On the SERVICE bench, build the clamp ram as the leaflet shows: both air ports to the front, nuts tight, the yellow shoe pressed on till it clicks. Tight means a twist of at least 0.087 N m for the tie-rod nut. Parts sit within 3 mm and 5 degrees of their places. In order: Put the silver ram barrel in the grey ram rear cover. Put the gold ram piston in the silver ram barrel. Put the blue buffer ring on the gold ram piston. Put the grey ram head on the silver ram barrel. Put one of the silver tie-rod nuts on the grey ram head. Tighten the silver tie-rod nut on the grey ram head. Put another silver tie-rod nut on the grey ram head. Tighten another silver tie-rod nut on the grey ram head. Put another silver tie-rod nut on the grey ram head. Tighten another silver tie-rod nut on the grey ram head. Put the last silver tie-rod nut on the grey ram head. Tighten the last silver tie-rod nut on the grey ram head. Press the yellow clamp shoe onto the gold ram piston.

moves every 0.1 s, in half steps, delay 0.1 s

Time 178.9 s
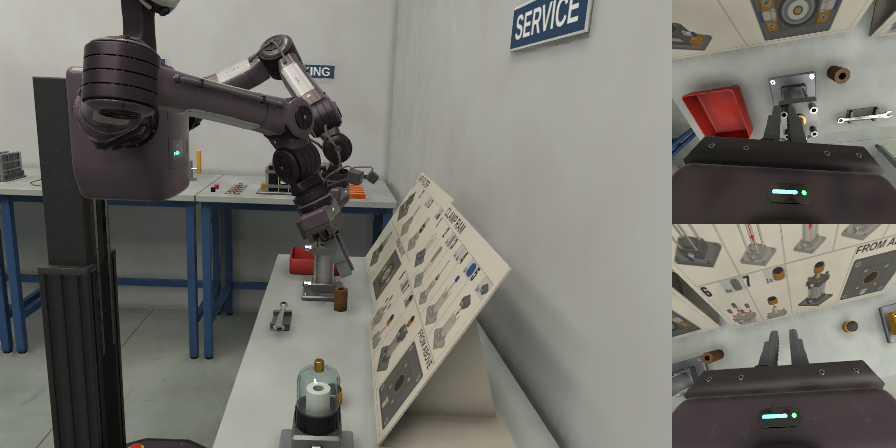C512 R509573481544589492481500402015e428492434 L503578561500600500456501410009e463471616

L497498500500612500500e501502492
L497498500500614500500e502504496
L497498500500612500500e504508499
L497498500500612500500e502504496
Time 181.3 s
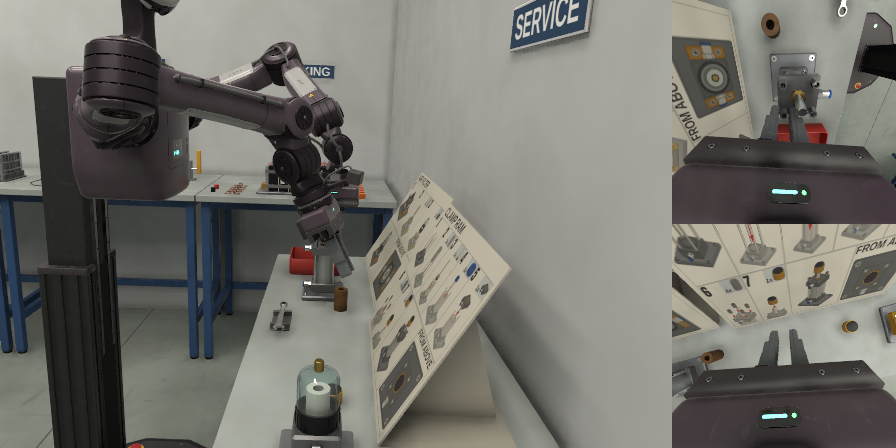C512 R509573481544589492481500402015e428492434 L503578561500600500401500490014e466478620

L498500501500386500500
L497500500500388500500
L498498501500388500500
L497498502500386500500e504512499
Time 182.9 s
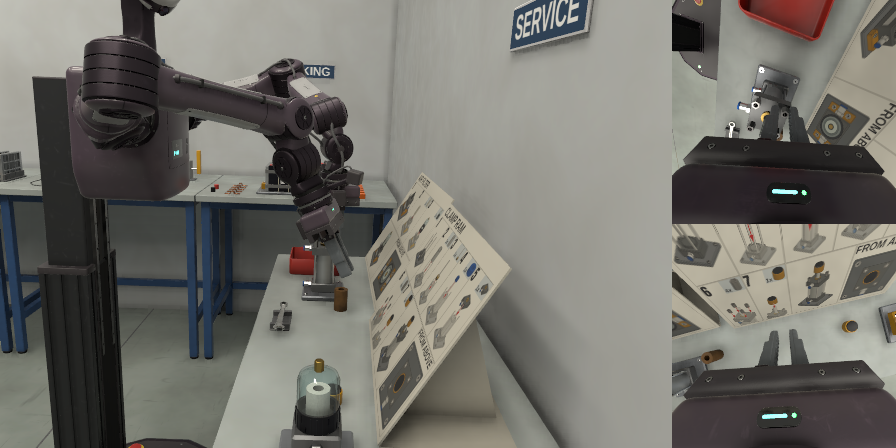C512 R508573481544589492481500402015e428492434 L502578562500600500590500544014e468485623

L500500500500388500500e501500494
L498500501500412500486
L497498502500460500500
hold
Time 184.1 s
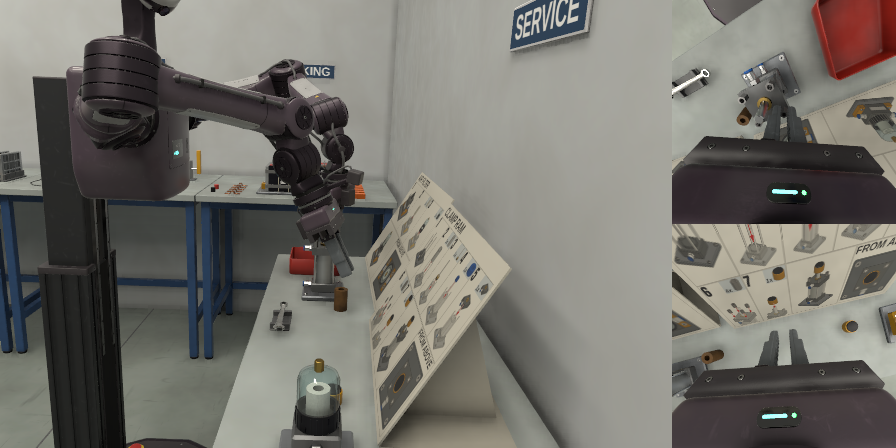C512 R509573481544589492481500402015e428492434 L503578561500600500568500573009e468483622

L496498501500614500500
L496498501500614500500e491474479
L497498500500614500500
L497498500500612500500
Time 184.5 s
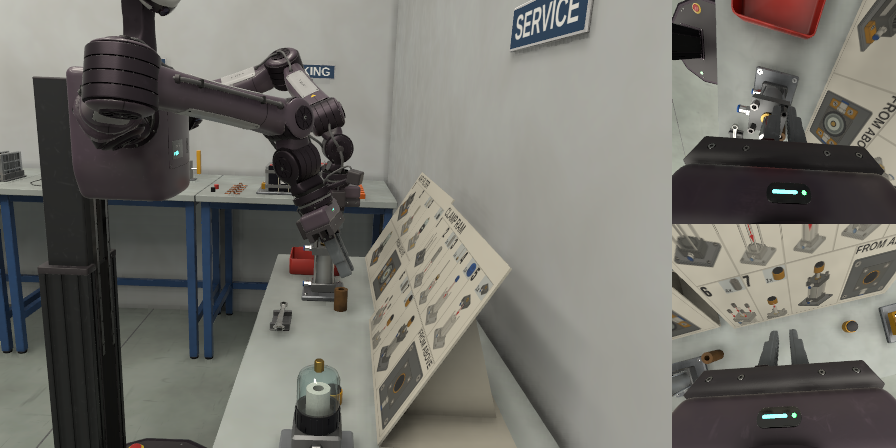C512 R508573481544589492481500402015e428492434 L503578561500600500600500494009e466477619

L497498500500612500500e489470476
L497498500500614500500
L497498500500614500500e495488486
L497498500500612500500e500504497
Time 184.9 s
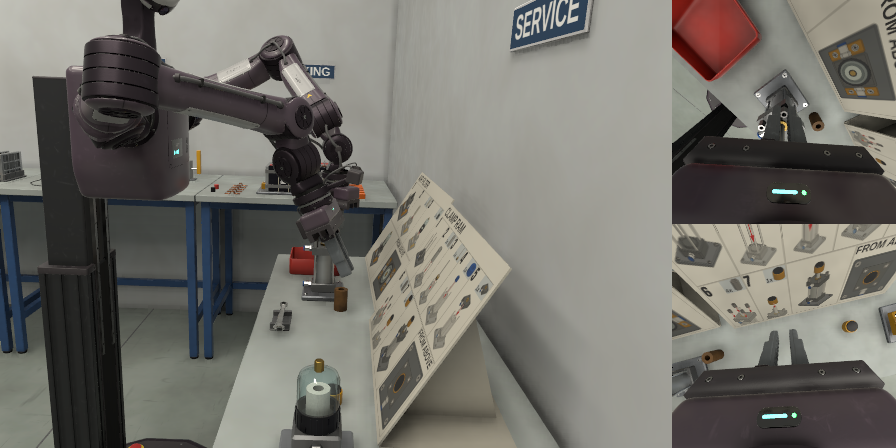C512 R508573481544589492481500402015e428492434 L503579561500600500559500420009e463471616

L497498500500612500500e503506498
L497498500500614500500e501500494
L497498500500614500500e501500494
L497498500500612500500e503504498
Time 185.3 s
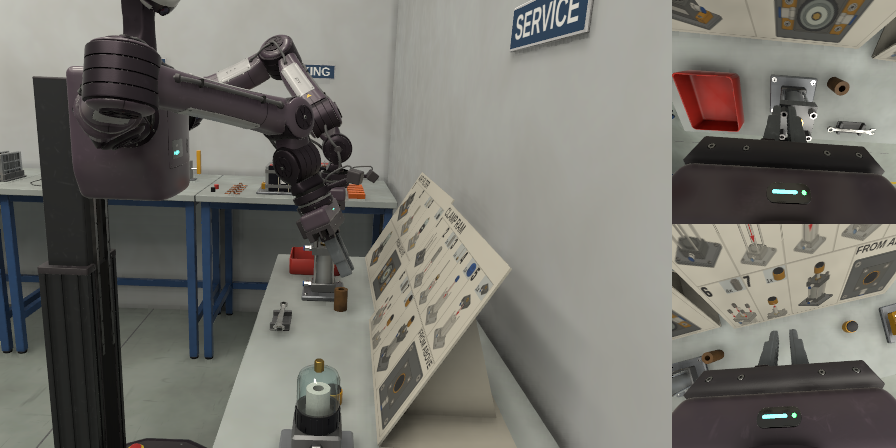C512 R508573481544589492481500402015e428492434 L503579561500600501477501403009e463471615

L497498500498612501500e502502496
L497498500498614501500e502504496
L497498500500612500500e503506498
L497498500500612500500e503506498
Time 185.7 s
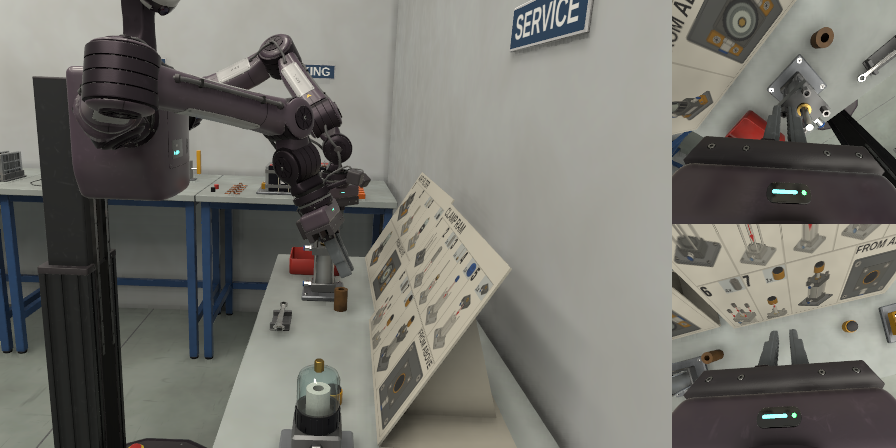C512 R508573481544589492481500402015e428492434 L503579562500600501411501455009e463471616

L497498500500614500500e502504496
L497496500500614500500e501502494
L496496498498612501500e502504496
L496496498498612501500e503506498
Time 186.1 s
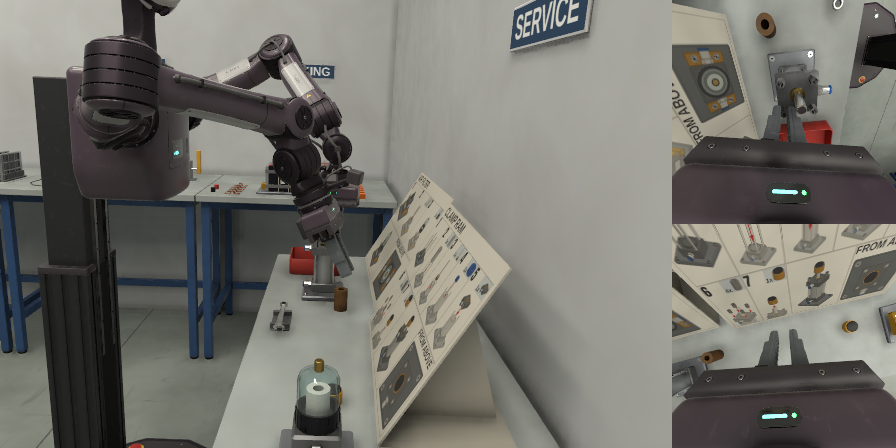C512 R509573481544589492481500402015e428492434 L503579562500600500408500540009e463471616

L496496498500606500510e502502493
L496496498500566500505
hold
hold
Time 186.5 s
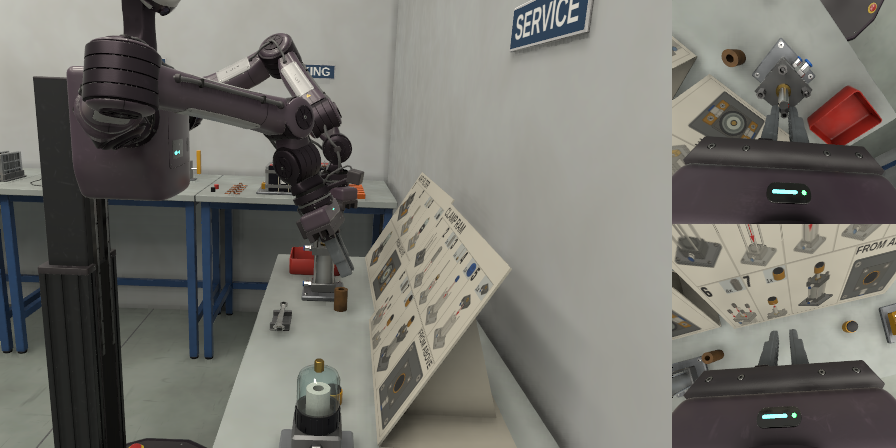C512 R508573480544589492481500402015e428492434 L503578561500600500439500579019e463470615

hold
hold
L499500506500492500500
L498500504500452500500
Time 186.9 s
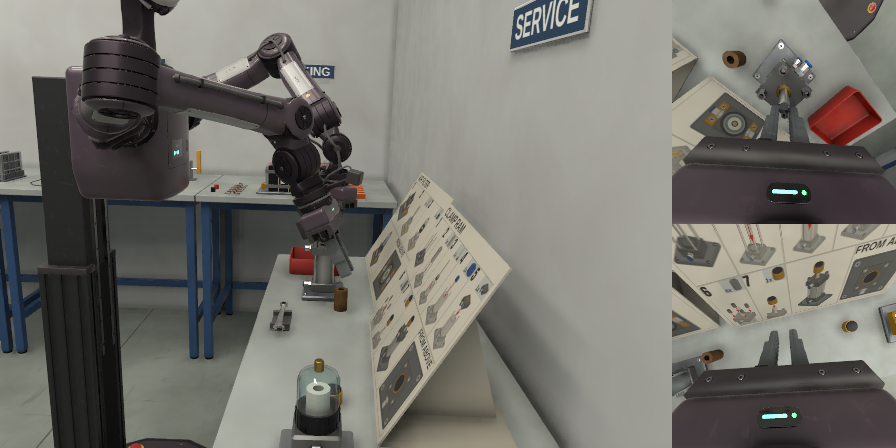C512 R508573481544589492481500402015e428492434 L503578561500600500437500578014e463470615

L498498501500410500500
L498498501500390500500
L497500502499388498500
L497500502499386498500
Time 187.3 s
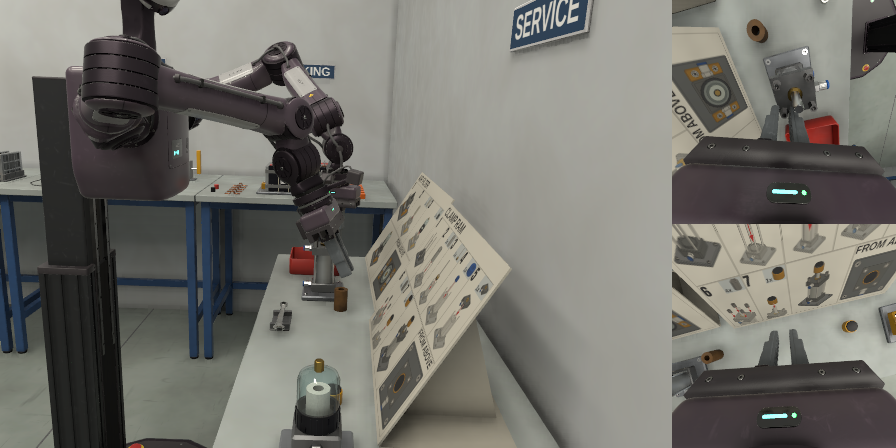C512 R508573480544589492481500402015e428492434 L503578561500600500401500511014e466477619

L497498502500386500500
L497498502500388500500
L497498500499388498500e509526506
L498500501500386500500
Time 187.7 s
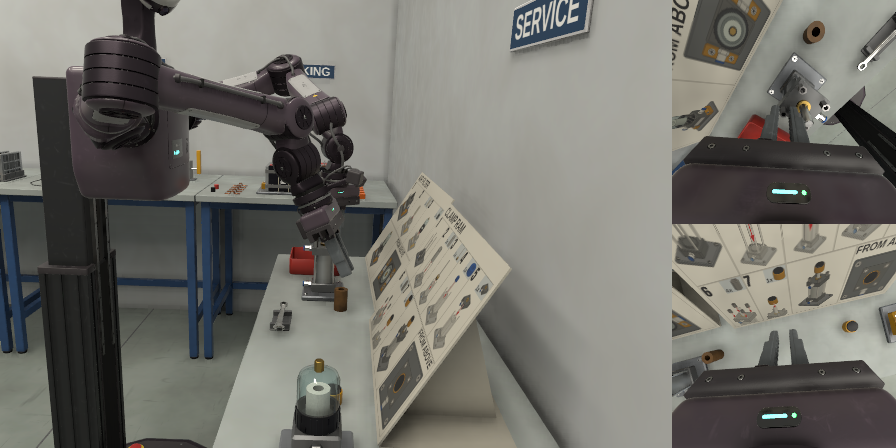C512 R509573481544589492481500402015e428492434 L503578561500600500427500431014e468483623

L498500501500386500500e505512496
L497500502500388500500e502504496
L496498501500388500500e501500494
L497498502500386500500e501500494
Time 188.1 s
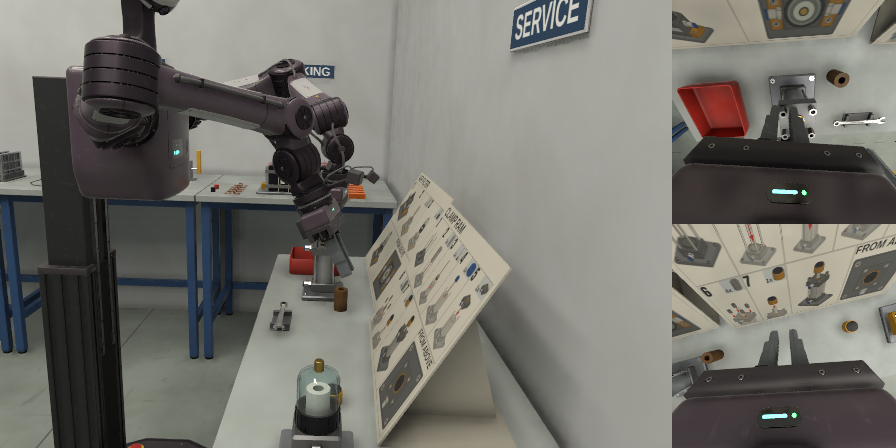C512 R508573481544589492481500402015e428492434 L503578561500600500506500400014e468485623

L498498501502386499500e501502494
L498498501500388500500e502504496
L497500502500388500500e502506499
L497498502500388500500e501500494
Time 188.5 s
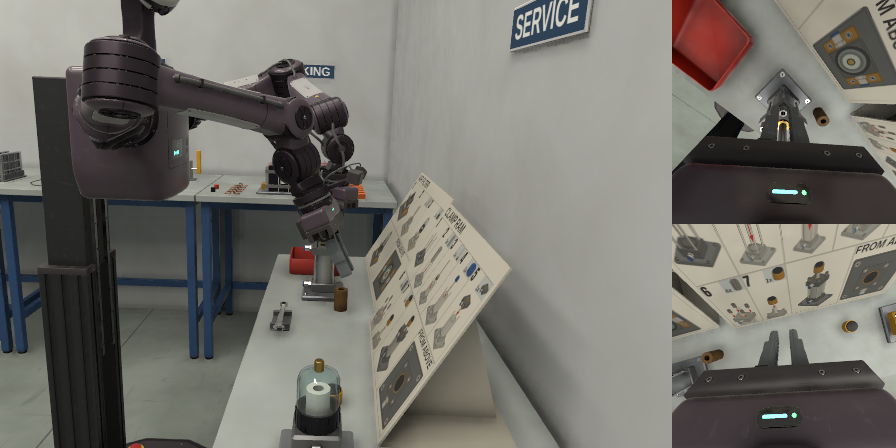C512 R508573480544589492481500402015e428492434 L503578561500600500580500440014e469485623

L497498502500386500500e502504496
L497498502500386500500e501500494
L497500502500386500500e501500494
L498498501500388500500e502504496
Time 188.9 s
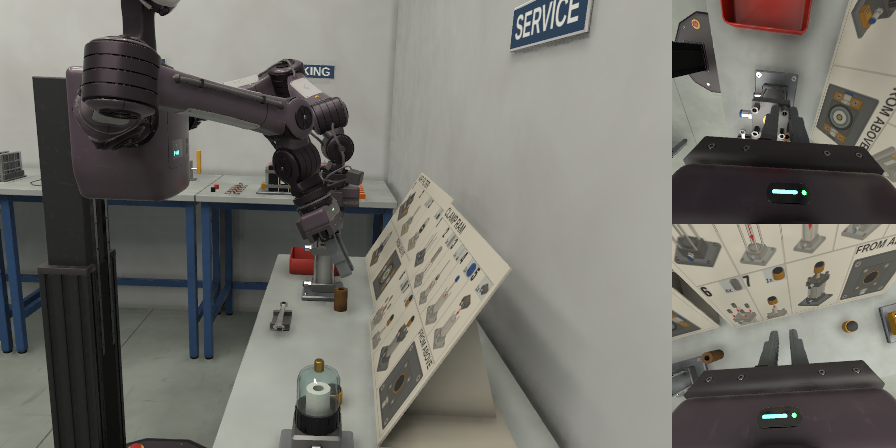C512 R508573481544589492481500402015e428492434 L503578561500600500597500523014e468485623

L498498501499388498500e503508498
L498500501500386500500e502504496
L498500501500394500486
L498498501500436500500
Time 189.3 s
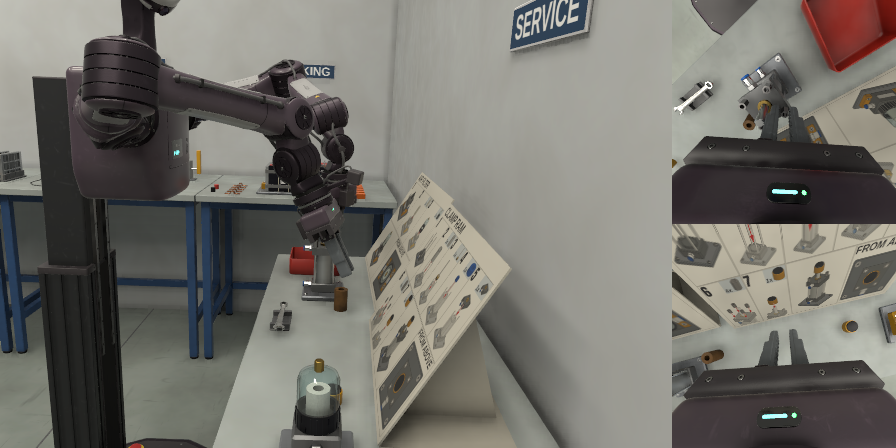C512 R508573480544589492481500402015e428492434 L503578561500600500547500588014e469486623

L497498502500478500500
hold
hold
hold
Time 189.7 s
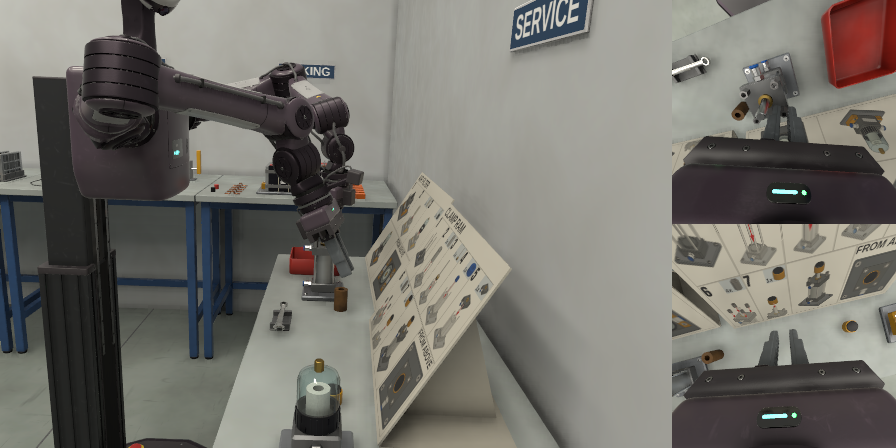C512 R508573481544589492481500402015e428492434 L503578561500600500538500593009e469487624

L497498500500508500500
L497498500500550500500e497486492
L497498500498592501500
L497498500498610501500e492472486
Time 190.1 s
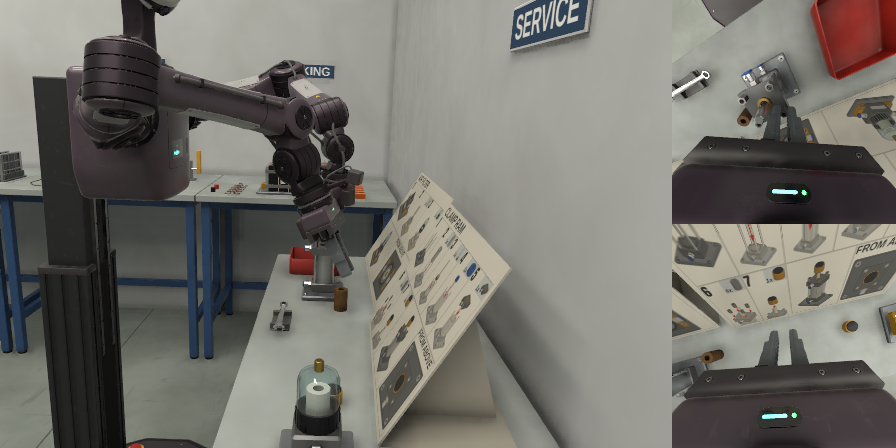C512 R508573481544589492481500402015e428492434 L503578561500600500568500573009e468484623

L497498500500614500500
L497498500499614498500
L497498500499614498500e491472482
L497498500500614500500
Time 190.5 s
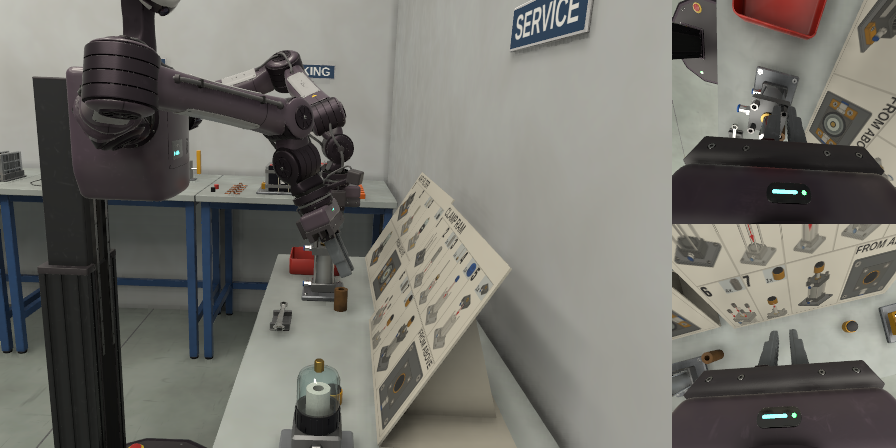C512 R508573481544589492481500402015e428492434 L503578561500600500600500495009e466478620

L497498500500614500500
L497498500500614500500e487472477
L497498500500614500500e490478480
L497498500500612500500e496490488
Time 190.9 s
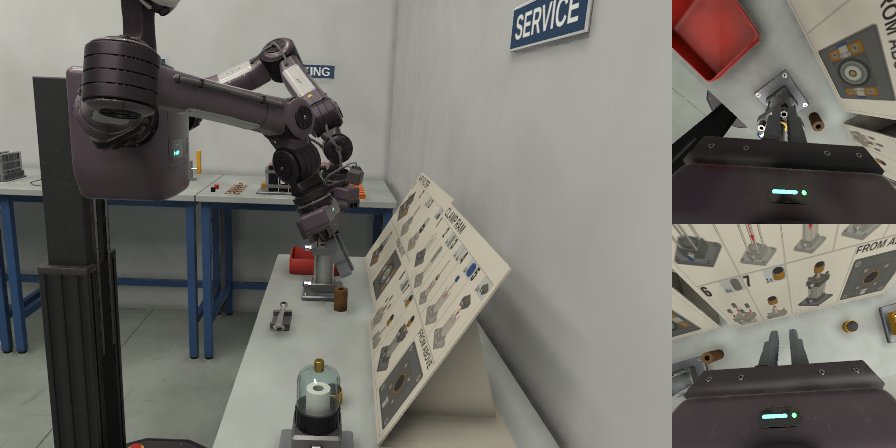C512 R508573481544589492481500402015e428492434 L503578561500600500560500420009e463472616

L497498500500612500500e500498493
L497498500500614500500e502504496
L497498500500614500500e504508499
L497498500498614501500e502504496
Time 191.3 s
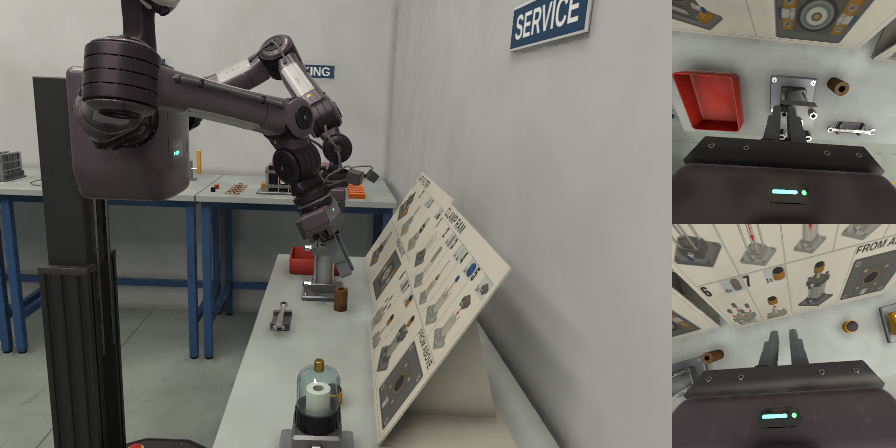C512 R508573481544589492481500402015e428492434 L503578561500600501477501403009e463471616

L497498500500614500500e501502494
L497498500500612500500e503504498
L497498500500612500500e502502496
L497498500500612500500e502502496
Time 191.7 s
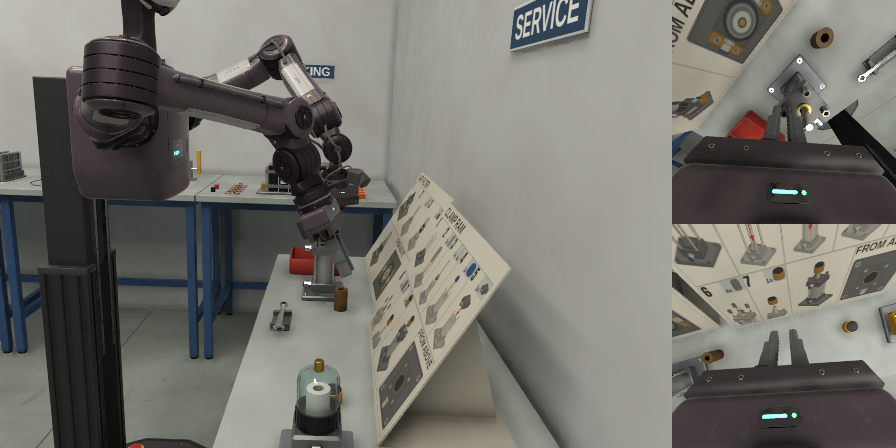C512 R509573481544589492481500402015e428492434 L503578561500600500411501455009e463471616

L497498500500612500500e503506498
L497498500500614500500e503506498
L497498500498614501500e502502496
L497498500498612501500e501500492
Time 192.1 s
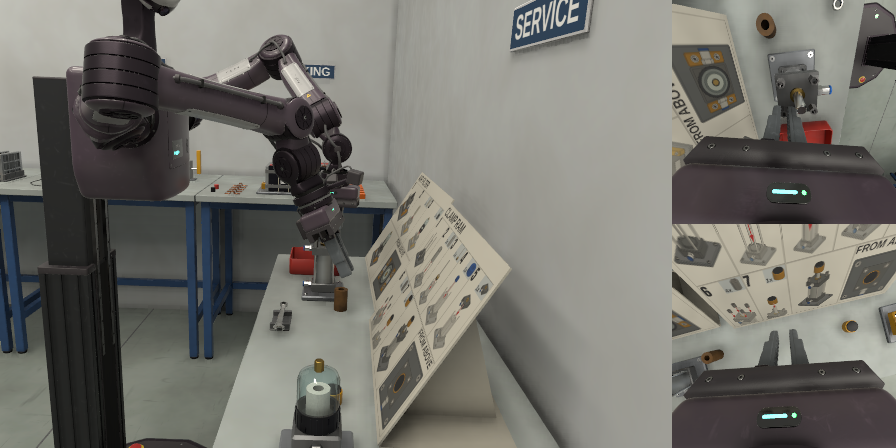C512 R508573481544589492481500402015e428492434 L503579561500600500408500540009e463471616

L497498500500604500500
L497498500500566500500
hold
hold
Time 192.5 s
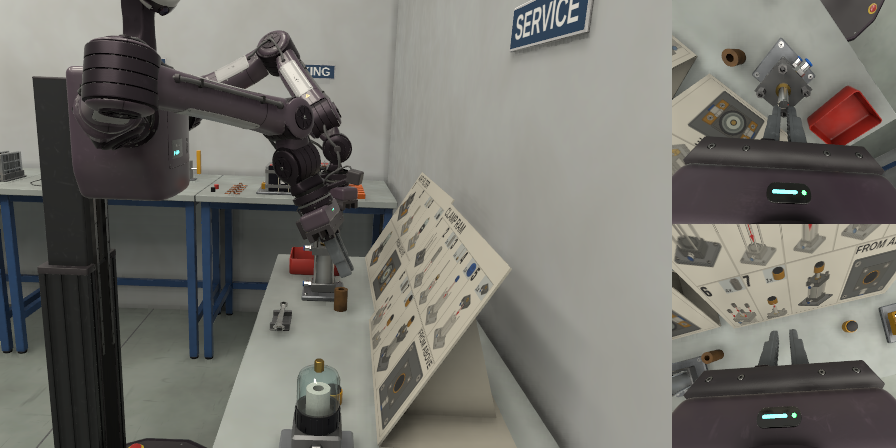C512 R508573481544589492481500402015e428492434 L503579561500600500439500579009e462469614

L497498500500500500500
L497498500500500500510
L497498500500500500505
hold
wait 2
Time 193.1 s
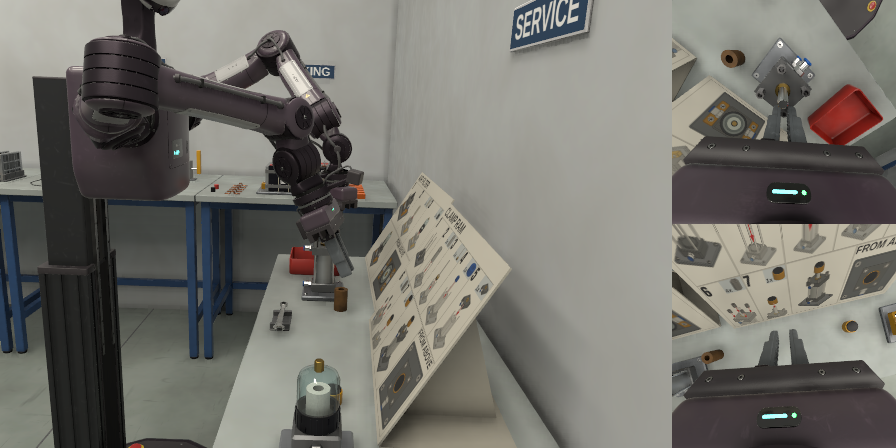C512 R508573481544589492481500402015e428492434 L503578561500600500440500580014e462469614

L497498502500498500500
L498498504500490500500
L498498504500450500500
L497498502500408500500
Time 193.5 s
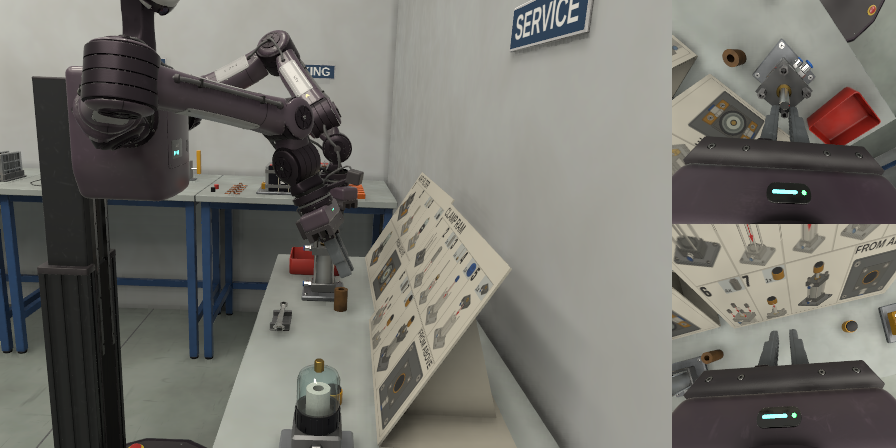C512 R508573480544589492481500402015e428492434 L503578561500600500427500568014e462470615

L497500502500390500500
L500500503499388498500
L498500501499388498500
L497498502500386500500
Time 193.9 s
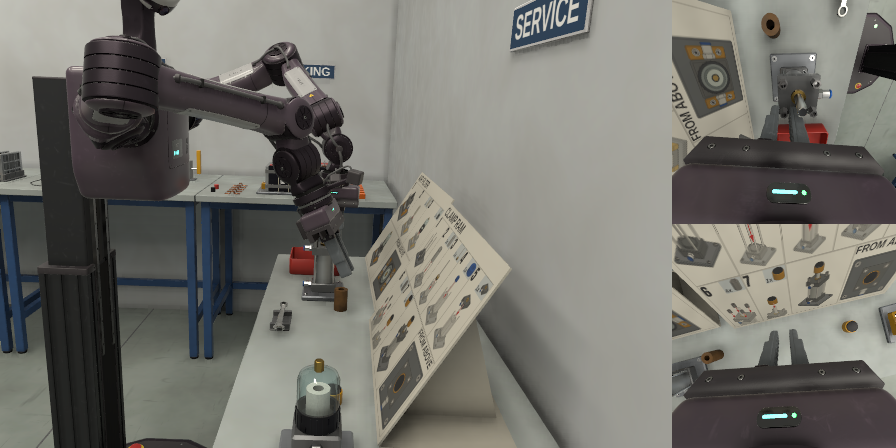C512 R508573481544589492481500402015e428492434 L503578561500600500401500490014e466477620

L497498502500386500500
L499498498499388498500
L498500501500388500500
L497500502500388500500e507522502
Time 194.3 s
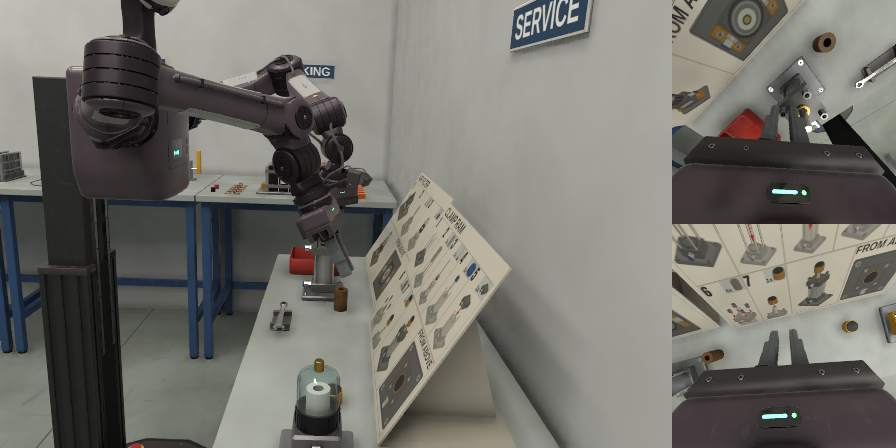C512 R508573480544589492481500402015e428492434 L503578561500600500444500417014e468484623

L497498502500386500500e502506496
L497498502500386500500e502504496
L498498501500388500500e502504493
L498500501500388500500e501500494
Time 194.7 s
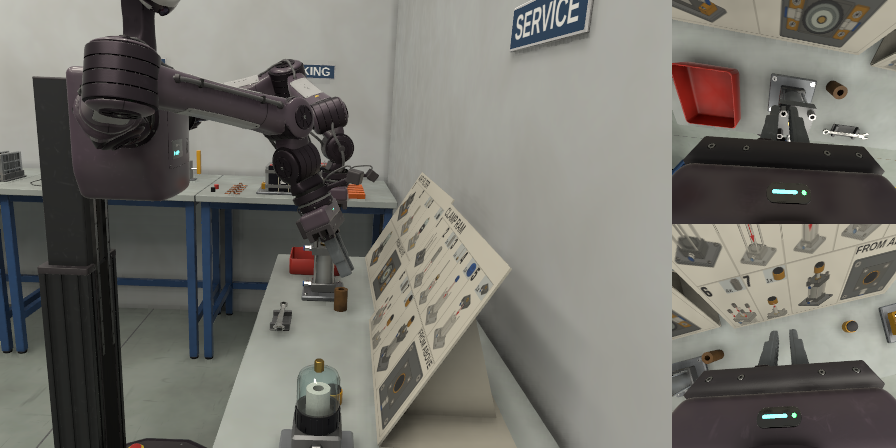C512 R508573481544589492481500402015e428492434 L503578561500600500527500404014e468485623

L497498502500386500500e502502496
L497498502500386500500e501500494
L497500502500386500500e501500494
L497500502500388500500e501500494
